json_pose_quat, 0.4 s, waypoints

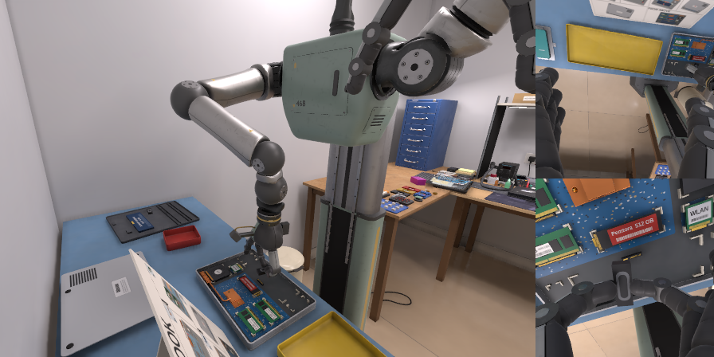R 325 32 62, -1 -6 -100, -27 -96 6, 11, tips 0 -17 129, 23 88 140, 0 12 131, -23 93 137. L 412 364 513, 0 0 -100, 0 -100 0, 126, tips 0 76 145, 23 -74 147, 0 -74 147, -23 -74 147. Base. Camera 690 464 482, -62 -73 -28, -77 64 3
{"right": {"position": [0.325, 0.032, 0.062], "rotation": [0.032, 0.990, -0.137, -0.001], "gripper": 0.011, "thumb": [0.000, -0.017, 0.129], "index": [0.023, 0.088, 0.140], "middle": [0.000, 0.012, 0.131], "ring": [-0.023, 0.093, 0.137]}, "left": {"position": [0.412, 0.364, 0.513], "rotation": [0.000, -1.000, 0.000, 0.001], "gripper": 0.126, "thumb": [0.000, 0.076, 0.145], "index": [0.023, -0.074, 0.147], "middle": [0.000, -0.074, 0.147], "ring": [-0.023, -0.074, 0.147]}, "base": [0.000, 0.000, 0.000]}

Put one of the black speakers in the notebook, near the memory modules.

{"right": {"position": [0.305, 0.127, 0.039], "rotation": [0.035, 0.999, -0.026, 0.002], "gripper": 0.000, "thumb": [0.000, -0.014, 0.128], "index": [0.023, 0.087, 0.140], "middle": [0.000, 0.007, 0.128]}, "left": {"position": [0.412, 0.365, 0.513], "rotation": [-0.001, -1.000, 0.000, 0.001]}}
